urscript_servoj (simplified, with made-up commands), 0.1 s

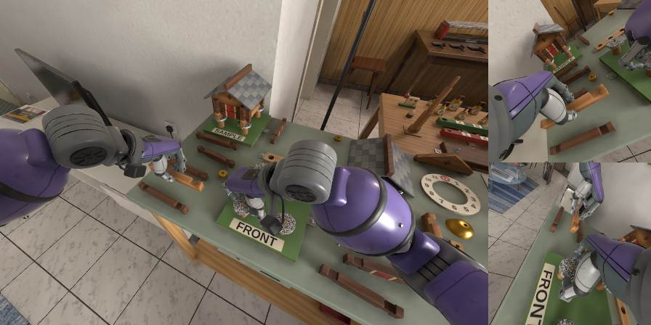R joints 64 28 -47 132 41 -89 19, 397 2 50, -1 0 -100, 63 78 -1, 27, tips 18 18 107, 16 76 108, 6 45 63, -10 43 56. L joints 77 62 -50 128 54 -70 35, 474 177 77, 0 0 -100, -91 42 0, 11, tips 15 -33 124, 24 -58 126, 6 -59 125, -10 -42 56. Torso joints 364. Base. Head 0 48. Camera 184 0 441, 67 0 -74, 0 -100 0
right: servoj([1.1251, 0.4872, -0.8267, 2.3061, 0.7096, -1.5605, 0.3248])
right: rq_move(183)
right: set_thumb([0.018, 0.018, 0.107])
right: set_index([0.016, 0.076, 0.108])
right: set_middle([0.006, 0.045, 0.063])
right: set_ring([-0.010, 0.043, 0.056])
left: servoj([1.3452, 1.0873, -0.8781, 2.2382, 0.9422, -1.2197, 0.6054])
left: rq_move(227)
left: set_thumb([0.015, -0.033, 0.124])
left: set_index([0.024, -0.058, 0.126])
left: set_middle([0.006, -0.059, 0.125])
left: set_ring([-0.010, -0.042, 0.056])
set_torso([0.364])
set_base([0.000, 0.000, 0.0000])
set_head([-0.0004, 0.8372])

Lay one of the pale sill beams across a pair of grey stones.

right: servoj([1.1223, 0.4884, -0.8287, 2.3044, 0.7064, -1.5573, 0.3234])
right: rq_move(177)
right: set_thumb([0.017, 0.016, 0.108])
right: set_index([0.016, 0.078, 0.108])
left: rq_move(255)
left: set_thumb([0.017, -0.052, 0.117])
left: set_index([0.022, -0.048, 0.122])
left: set_middle([0.005, -0.049, 0.121])
left: set_ring([-0.010, -0.042, 0.057])
set_base([0.000, 0.000, -0.0001])
